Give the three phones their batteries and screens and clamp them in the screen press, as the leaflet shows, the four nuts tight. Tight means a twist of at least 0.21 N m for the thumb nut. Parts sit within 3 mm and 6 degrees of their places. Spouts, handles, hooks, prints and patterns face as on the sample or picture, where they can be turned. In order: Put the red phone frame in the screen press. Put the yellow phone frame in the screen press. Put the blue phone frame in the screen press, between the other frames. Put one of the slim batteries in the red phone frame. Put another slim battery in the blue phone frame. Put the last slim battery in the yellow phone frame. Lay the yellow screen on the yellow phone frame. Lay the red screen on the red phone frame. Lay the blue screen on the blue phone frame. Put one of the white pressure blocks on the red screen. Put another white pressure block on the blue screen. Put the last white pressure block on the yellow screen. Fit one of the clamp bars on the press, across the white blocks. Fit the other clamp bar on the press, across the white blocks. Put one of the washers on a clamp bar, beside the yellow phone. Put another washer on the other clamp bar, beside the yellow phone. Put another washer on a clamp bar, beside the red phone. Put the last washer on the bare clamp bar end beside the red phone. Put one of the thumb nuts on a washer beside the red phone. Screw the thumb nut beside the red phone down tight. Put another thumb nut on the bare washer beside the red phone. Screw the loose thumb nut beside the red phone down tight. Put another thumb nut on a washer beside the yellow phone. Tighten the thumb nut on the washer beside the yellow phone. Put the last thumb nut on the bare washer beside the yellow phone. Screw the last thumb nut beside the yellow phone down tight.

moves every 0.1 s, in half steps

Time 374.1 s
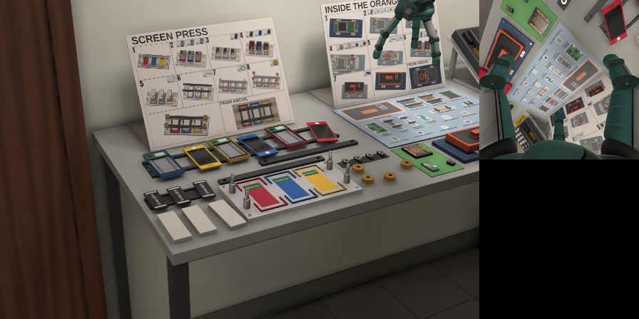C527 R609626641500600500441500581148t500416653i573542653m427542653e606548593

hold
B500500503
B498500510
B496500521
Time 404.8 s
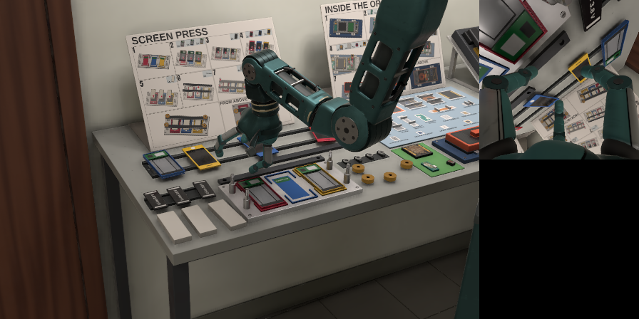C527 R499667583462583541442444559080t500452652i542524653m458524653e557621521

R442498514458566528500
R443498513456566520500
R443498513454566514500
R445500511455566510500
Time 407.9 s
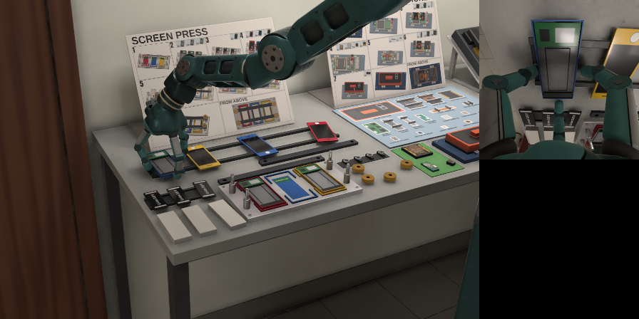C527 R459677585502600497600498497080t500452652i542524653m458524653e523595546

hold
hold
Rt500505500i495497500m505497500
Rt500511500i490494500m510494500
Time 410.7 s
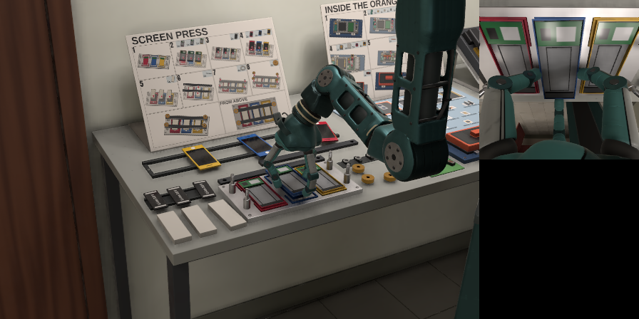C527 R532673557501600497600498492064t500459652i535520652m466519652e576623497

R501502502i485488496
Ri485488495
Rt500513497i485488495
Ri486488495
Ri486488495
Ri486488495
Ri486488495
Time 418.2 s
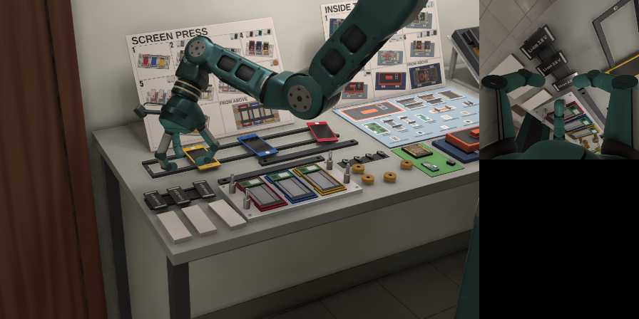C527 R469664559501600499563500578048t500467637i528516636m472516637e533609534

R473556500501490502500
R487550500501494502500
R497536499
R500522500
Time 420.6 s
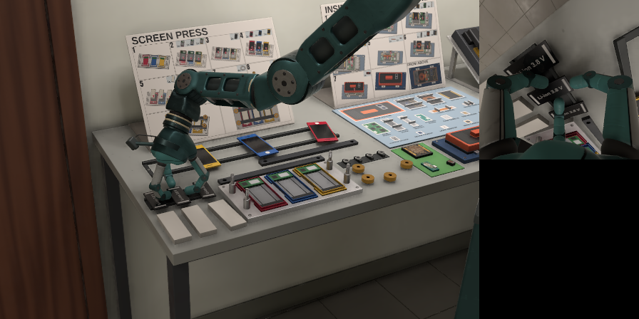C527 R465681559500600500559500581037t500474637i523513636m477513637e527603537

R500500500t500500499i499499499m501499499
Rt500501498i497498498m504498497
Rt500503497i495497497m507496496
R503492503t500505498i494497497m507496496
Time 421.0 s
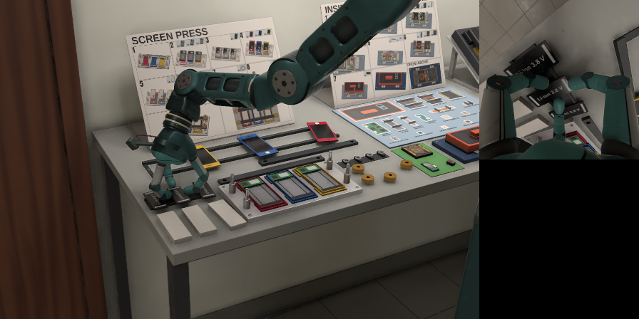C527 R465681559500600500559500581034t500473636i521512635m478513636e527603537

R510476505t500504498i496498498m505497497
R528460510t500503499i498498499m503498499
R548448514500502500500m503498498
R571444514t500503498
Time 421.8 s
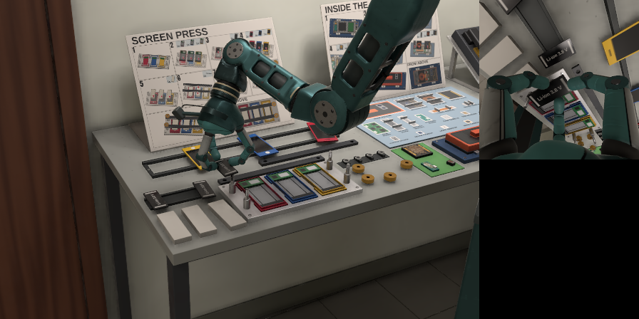C527 R493664562499600500560500580033t500474636i520512635m478513636e547616530

R603510483499496498500i496497497m505496497
R590530480499494498500i496497497
R566546482499494498500
R538548488t500504498i497498498m504497498
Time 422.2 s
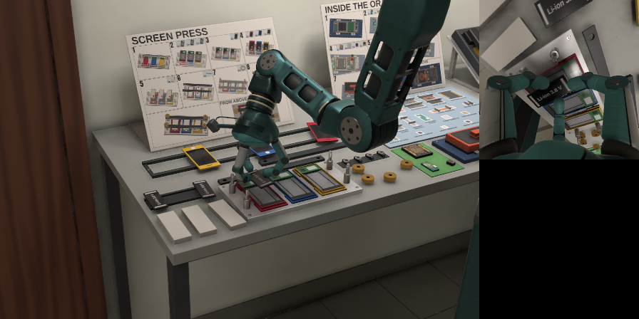C527 R510671558500600500557500582033t500474636i520512635m478513636e559621521

R517536495t500503499i498498499m503497499
R504520499t500503498m503497499
R499508498m503497499
Ri498498498m503497498
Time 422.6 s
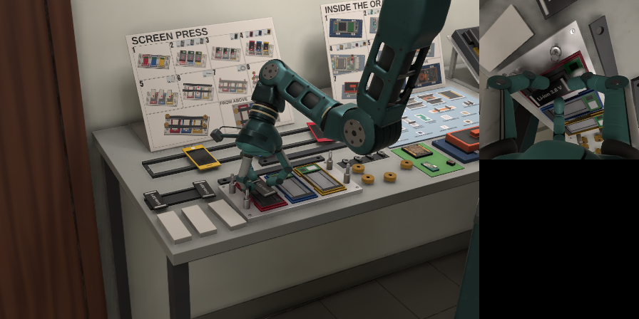C527 R511675557500600500557500582034t500474636i520512635m478513636e561622520

R500500500
hold
Rm503497498
Ri498498499m503497499
Ri498498499m503497499
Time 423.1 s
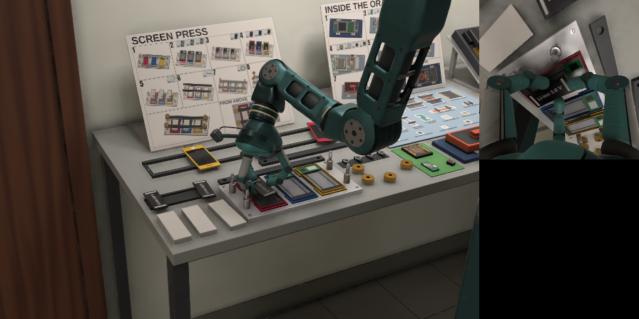C527 R511675557500600500557500582034t500474636i520512635m478513636e561622520

Ri498498499m503497499
R500504500500502500500i498498499m503497498
R501510502500508500500i498498499m503497498
R501514502500510500500i498498499m503497498
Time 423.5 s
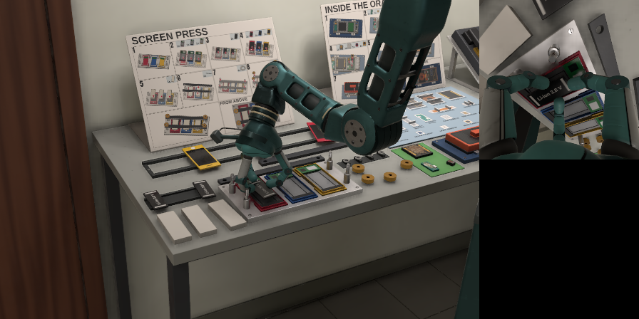C527 R511676558500600500560500580034t500474636i520512635m478513636e561622520

R501512502i498498498m502497498
R501508502i498498498m502497498
R500504500i498498498m502497498
Ri499498499m502497499
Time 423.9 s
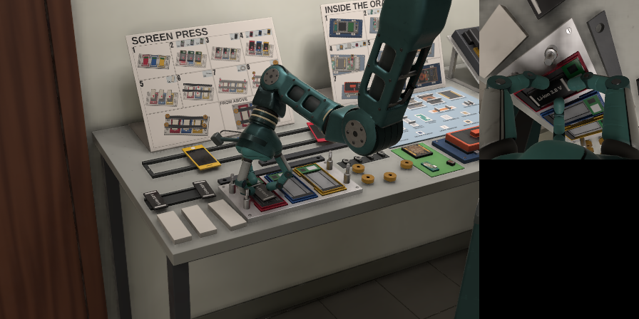C527 R511678558500600500561500580034t500474636i520512635m478513636e561622519

Ri499498499m502497499
Ri499498499m502497499
Ri499498499m502497499
Ri499498499m502497499
Ri499498499m502496499
Ri499498499m502496498
Rt500502499i499499499m501498499
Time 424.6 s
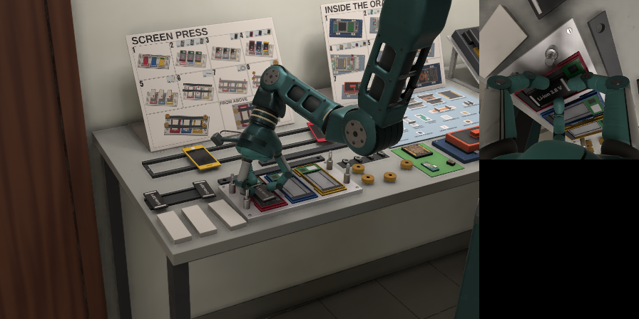C527 R511678558500600500561500580034t500474636i520512635m478513636e561622519

R500498500t500501500i499500500m500500499
Rt500499500i501501500m499501500
Rt500498500i502501500m498501500
Rt500497500i503502500m498501500
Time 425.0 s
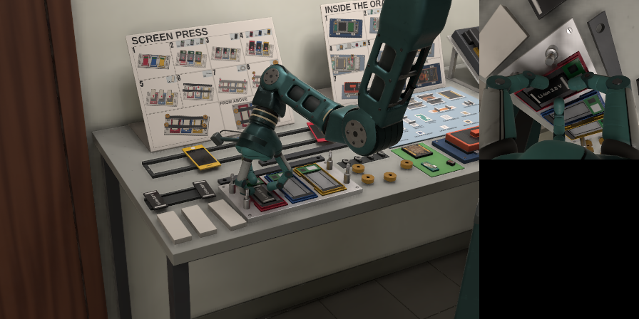C527 R511678558500600500561500580036t500473636i521512635m477514636e561622519

Rt500495500i505503500m496502500
Ri505503501
Rt500498500
hold
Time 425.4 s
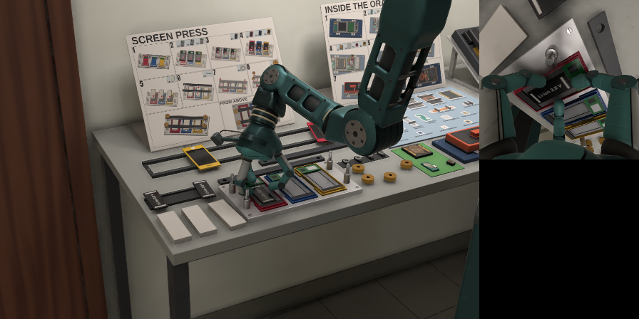C527 R511678558500600500561500580046t500469636i527515636m473515636e561622519

Rm499500501
R500498500
R500494500
R500490500
R500484500
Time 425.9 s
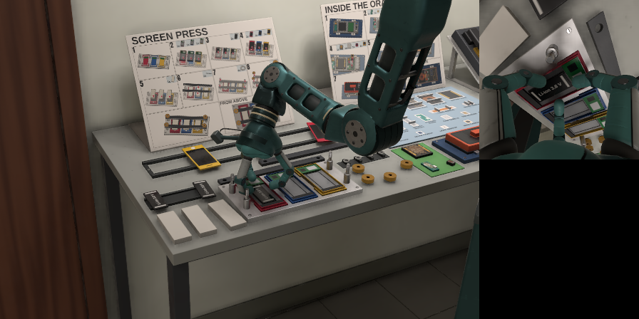C527 R511676558500600500561500580046t500469636i527515636m473516637e561622519

R500484500
R500488500
R500492500
hold
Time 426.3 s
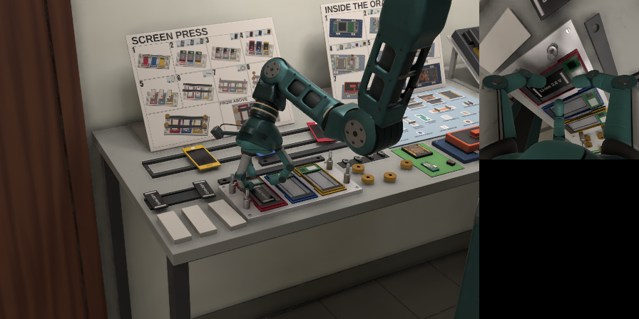C527 R511674558500600500561500580046t500469636i527515636m473516637e561622519

hold
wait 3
R490494501503492503500t500499500i501501500
R480488502509482510500
R471486501522472523500
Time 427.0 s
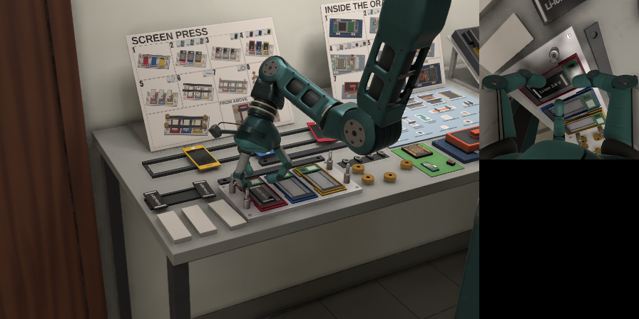C527 R509672558497600503556499583047t500468636i527516636m473516637e561622520

R466488500533462532500
R458490500539450532500
R451490503540440527500
R444492503538432515500
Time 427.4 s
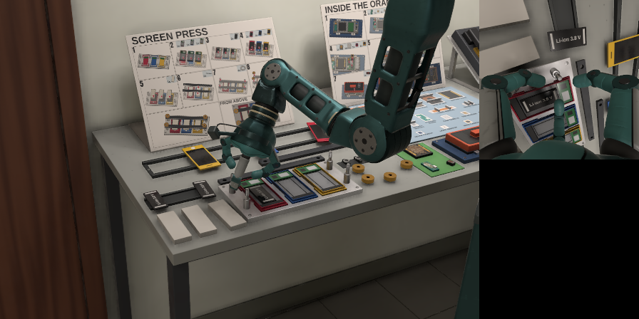C527 R501670559475594521531488594048t500468636i528516636m473516637e564623514

R443492505537428505500
R443494505537426497500
R444496503537428493500
R448496501536428489500
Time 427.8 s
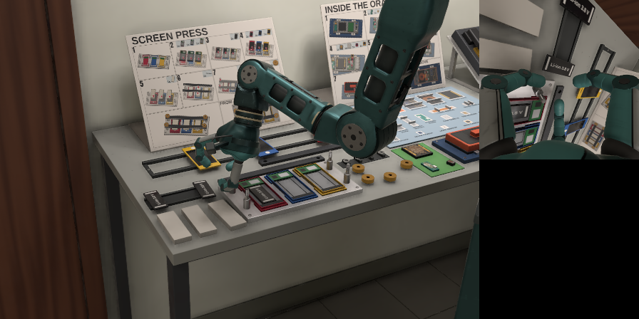C527 R487669560458586528475459588048t500468636i528516636m473516637e557621517

R450496501535428485500
R452496500536430482500
R452498500536430481500
R454500500532430475500
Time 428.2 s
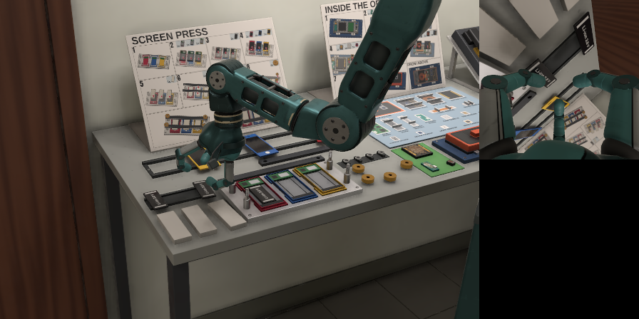C527 R478668560454584527437447556048t500468636i528516636m473516637e548619520

R456500499528430470500
R460500500521430466500
R462498499515430462500
R462500499513430460500
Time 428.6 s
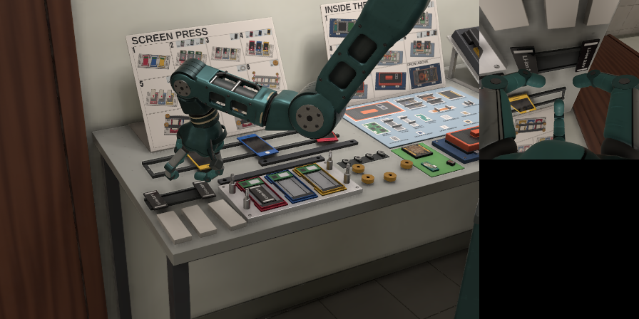C527 R468668560463591519408462500048t500468636i528516636m473516637e534613522

R462500499508430460500
R466502498505428461500
R468502497501428464500
R470504497500426466500
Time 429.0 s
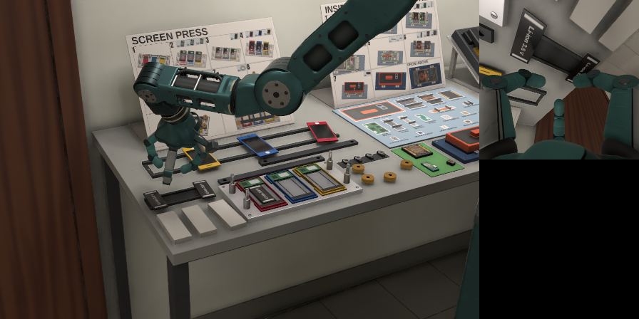C527 R461669559482598508414489450048t500468636i528516636m473516637e518602524

R472504496497424471500
R473506494497422478500
R475508493497422484500
R477508493499420490500
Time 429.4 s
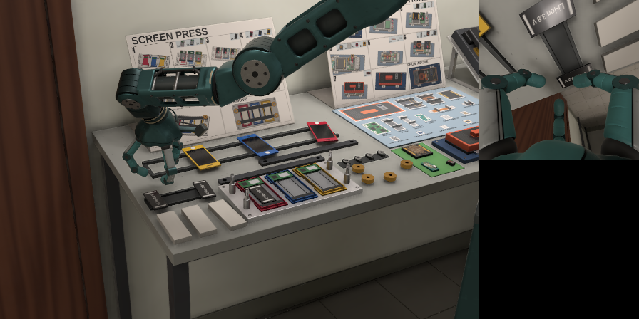C527 R456670559496600501447499415048t500468636i528516636m473516637e510593524

R481510491500418494500
R486512490499418498500
R491512490500420500500
R495514489500428500500
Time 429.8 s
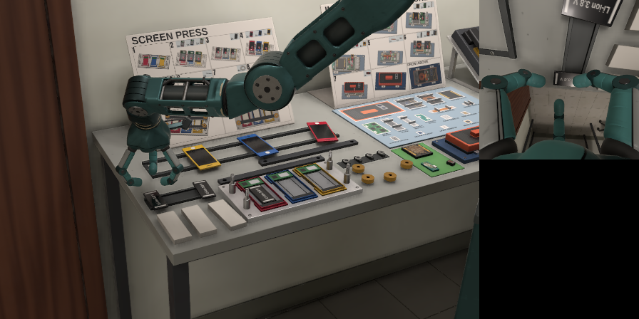C527 R452672557500600500504500400048t500468636i528516636m473516637e516601521

R501516489500440500500
R503514491501460502500
R505512494501478502500
R503506497500490500500
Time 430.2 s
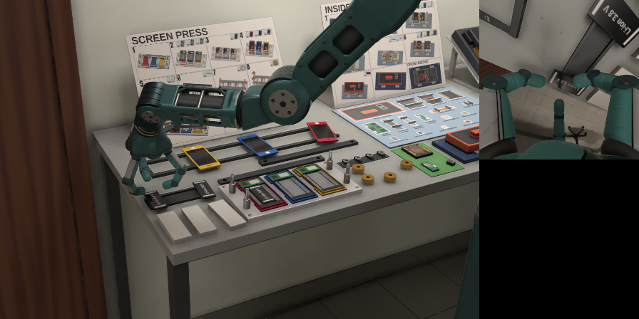C527 R453675554500600500542500409048t500468636i528516636m473516637e522606520

hold
hold
hold
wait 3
R500512500
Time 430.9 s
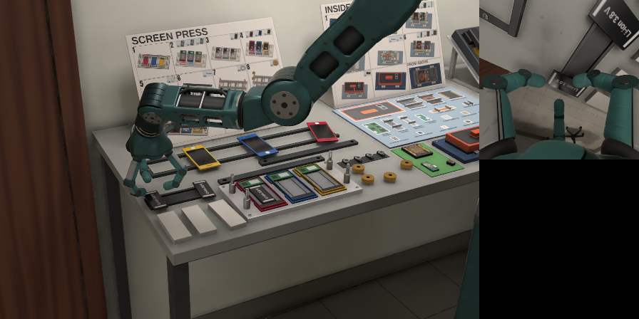C527 R453675554500600500543500410048t500468636i528516636m473516637e523606520

R498526501
R498528501
R500520500
R500510500
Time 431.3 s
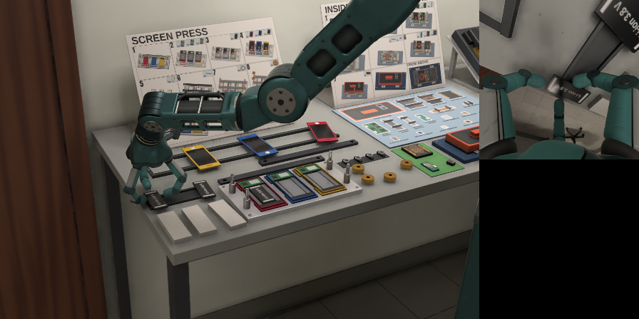C527 R453680554500600500543500410048t500468636i528516636m473516637e521605520

R500504500
hold
hold
Rt500502500i498499500m503498499
Rt500505500i496498500m505497499
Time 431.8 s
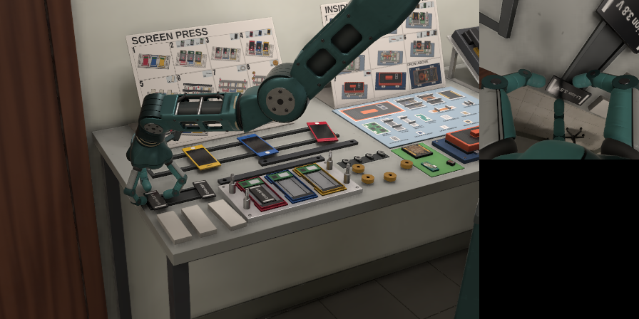C527 R452681554500600500543500410046t500469636i527516636m474515636e521605520

Rt500504500m505497500
Rt500504500i496498500m504498500
Rt500505500i496498500m503498500
Ri496498500
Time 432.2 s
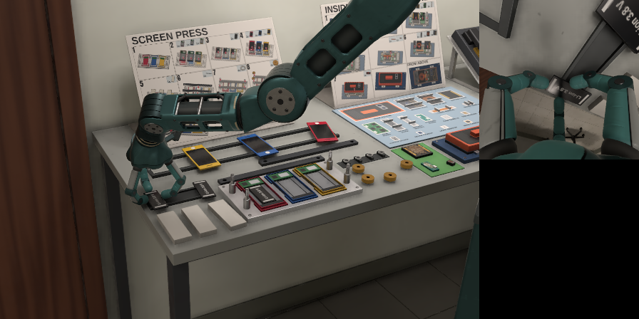C527 R453681554500600500543500410036t500475636i524514636m478513637e521605520

Rt500499500i499500500
Rt500499499i497498498m504498498
Rt500502498i494497496m507496496
Rt500504498i493496496m508496496
Rt500503498
hold
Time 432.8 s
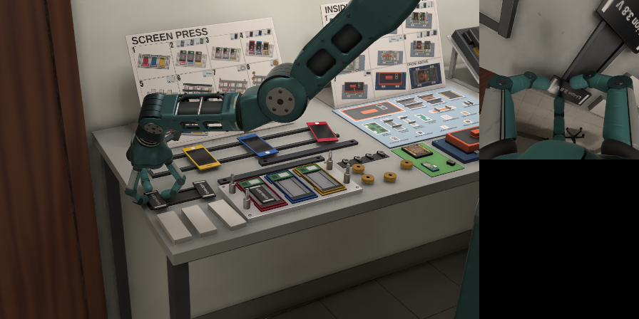C527 R453681554500600500543500410035t500476635i524514636m478513637e521605520

R500496500
R502482499
R504464501500498500500
R521444502
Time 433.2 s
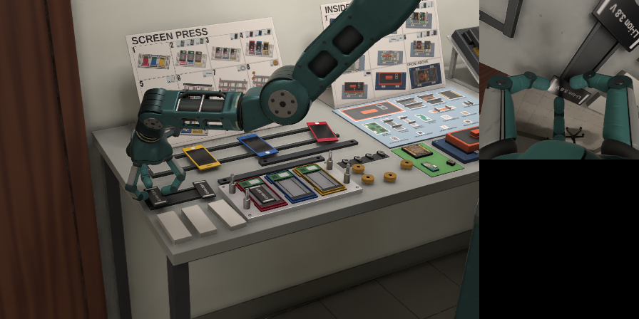C527 R453677554500600500544500410035t500476635i524514636m478513637e523606520

R542432506500496500500
R568440510500494500500
R590454514500494500500m508496495
R601468517497494499500
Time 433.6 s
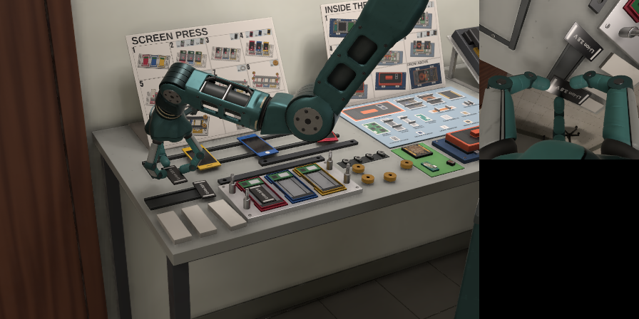C527 R463666556500600501546501411035t500476635i524514636m478513637e536615518

R605478516497494499500
R608488517499496498500
R608494517
R606498517500498500500t500501500
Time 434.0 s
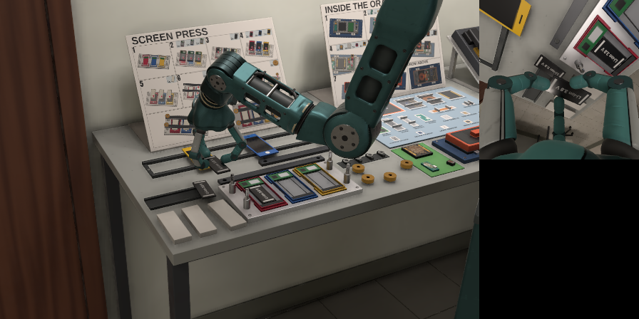C527 R488661560500600500549500413035t500476635i524514636m478513637e554621515

R605502515
R605506515499502498500
R605512515501506497500
R603520516501508497500
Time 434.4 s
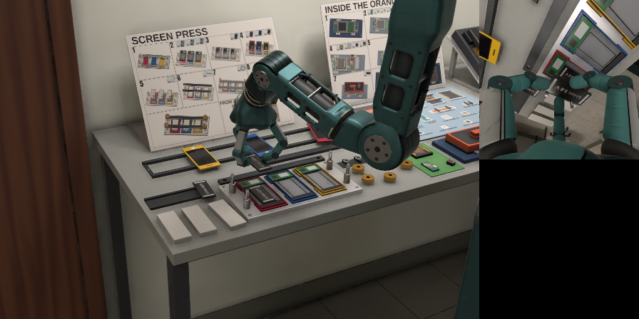C527 R510662563500600500548500412035t500476635i524514636m478513637e569624508

R597530516499508498500
R575544512500508500500
R550552507500506500500
R526544502
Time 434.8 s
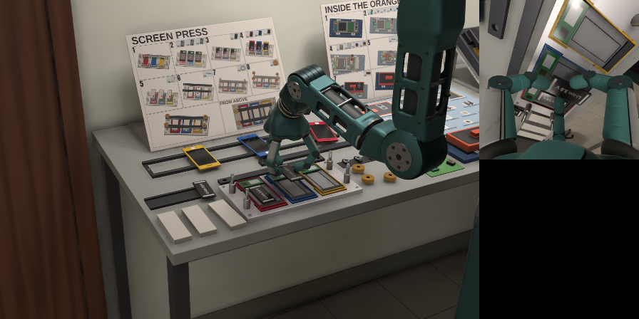C527 R527671565499600499544500410035t500476635i524514636m478513637e577623500

R509528501
R500514500
R500504500
hold
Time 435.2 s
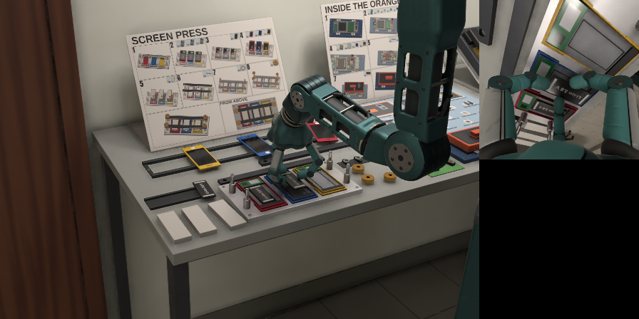C527 R528675566500600500543500410035t500476635i524514636m478513637e577623499

hold
hold
R500508500
R500516500
R500516500
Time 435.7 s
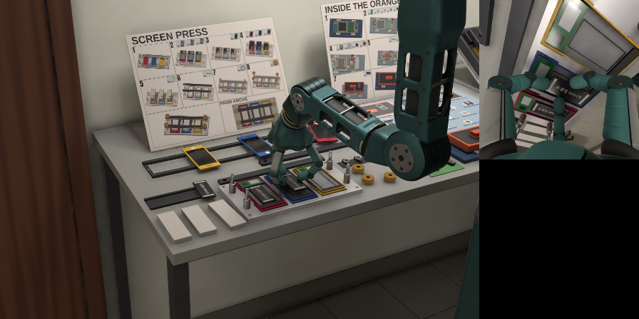C527 R528676566500600500543500410035t500476635i524514636m478513637e577623499

R500510500
hold
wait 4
Ri496498498m504498498
Rt500499500i499500500m501500500
